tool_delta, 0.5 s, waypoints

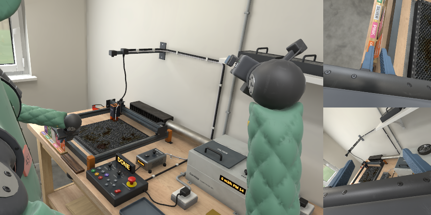R 233 114 618, 13 10 99, 90 40 -16, 110. L -497 701 1242, -44 77 46, 73 1 68, 15. Base. Camera 790, 3 35 94, 100 -8 0

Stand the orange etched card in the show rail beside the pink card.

R500500499500500500500 L547445448499488500541 B500500500
